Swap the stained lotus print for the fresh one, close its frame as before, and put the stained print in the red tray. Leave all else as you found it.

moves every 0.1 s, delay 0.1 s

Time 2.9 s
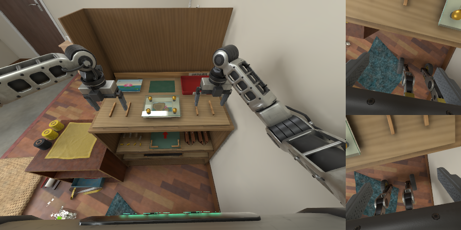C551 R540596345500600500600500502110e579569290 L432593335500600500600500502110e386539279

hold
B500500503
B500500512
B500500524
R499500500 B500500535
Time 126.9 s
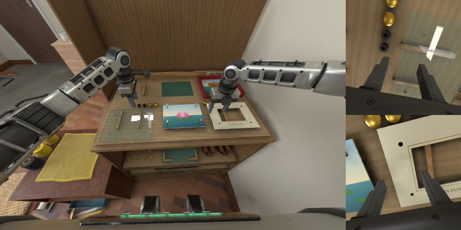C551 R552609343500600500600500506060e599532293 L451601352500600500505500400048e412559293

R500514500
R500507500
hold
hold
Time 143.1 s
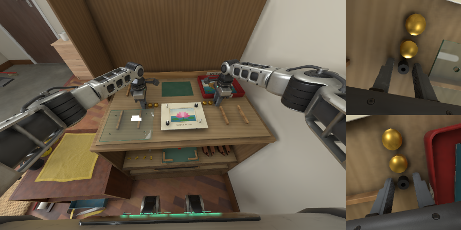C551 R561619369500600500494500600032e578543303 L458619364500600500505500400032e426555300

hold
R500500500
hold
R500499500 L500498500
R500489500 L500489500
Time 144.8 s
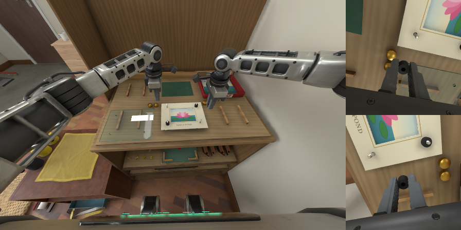C551 R540599342500600500494500600017e594529297 L481599358500600500505500400017e434548304

R481500476 L520500495
R490500488 L510500498
L503500499
hold
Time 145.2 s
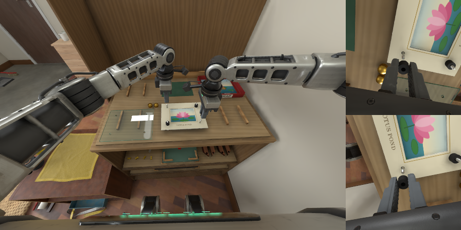C551 R531599330500600500494500600017e593529297 L491599355500600500505500400017e440548304

hold
hold
R501509500 L499509500
R501517500 L499517500
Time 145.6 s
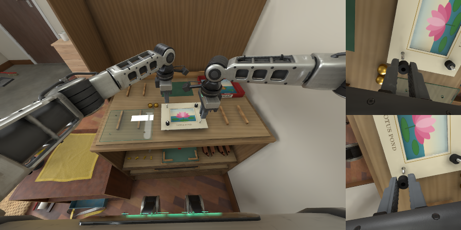C551 R531599330500600500494500600017e593529297 L491599355500600500505500400017e440548304

R501518500 L499518500
R500514500 L500513501
R500513500 L500512500
R500514500 L501514500
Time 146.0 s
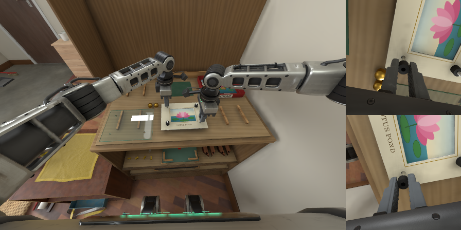C551 R531606330500600500494500600017e593532297 L490606355500600500505500400017e441551303

R500515500 L500515500
R500514500 L500514500
R500509500 L500509500
hold
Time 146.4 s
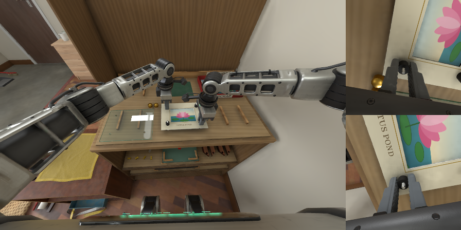C551 R531612330500600499494501600017e592536297 L490612355500600500505500400017e442554302

R500500500
hold
R500500500500500500515 L500500500500500500515
hold
hold
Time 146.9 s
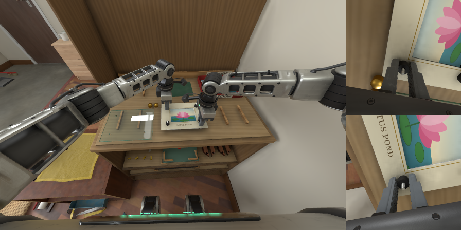C551 R531612330500600500494500600033e592536298 L491613355500600500505500400019e442554302

hold
R500498500e501495500 L500498500
R500489500 L500488500
R499479500 L499478500
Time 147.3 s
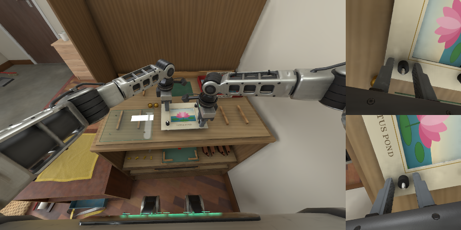C551 R531612330500600500494500600032e592535298 L491612355500600500505500400032e442554302

R497474500501503500500 L496474499501497500500
R491476500502506501500 L492476497501494500500e483490502
R479484501503514502500 L481484493503486498500e468499498
R465492501504522504500 L469493487505478496500
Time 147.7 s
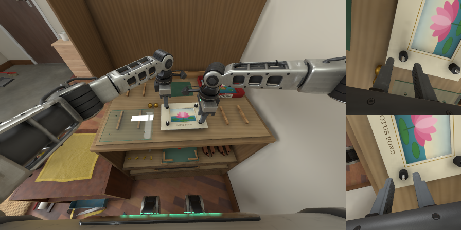C551 R530602330499600501499499600032e592531298 L489602355500600501509501400032e437550303

R451497501506531506500e473500514 L455498482507468494500
R441498501508538508500 L447498479508461492500
R437498502507542510500 L443498477508458490500
R436498501506543513500 L443499477507458489500
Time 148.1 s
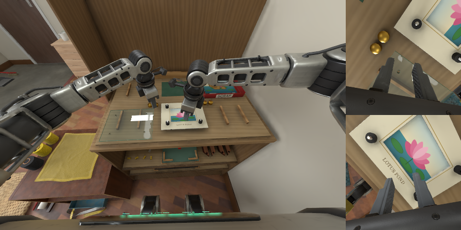C551 R510600331494599512541492591032e581530303 L471600348506599513551508415032e413555295

R437498501506542515500 L443499477506459487500
R437498501505542516500 L443498477506459485500
R438498502504541517500e452512503 L444498477505460484500
R443498501503538517500e453510500 L447498479504463484500
